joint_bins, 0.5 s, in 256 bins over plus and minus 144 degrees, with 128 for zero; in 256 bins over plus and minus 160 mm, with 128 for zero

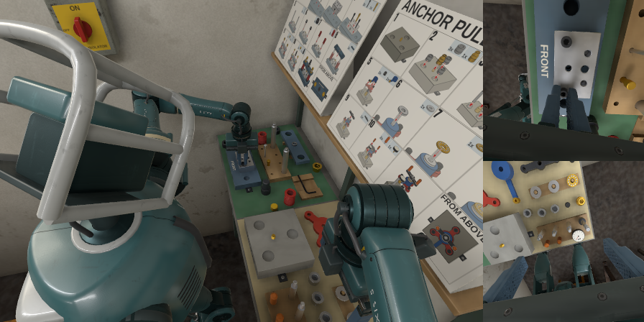R joints 116 33 -89 107 -65 98 -104, 383 -97 1122, 0 0 -100, 0 -100 0, 110. L joints 100 101 -111 117 -96 82 99, 303 470 894, 0 0 -100, 99 -13 0, 11. Torso joints 387. Base. Camera 202 -268 1605, 9 72 -69, 99 -16 -3

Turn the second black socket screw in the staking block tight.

128 128 128 128 128 128 128 255 127 128 129 128 128 128 75 0 128 128 128 128
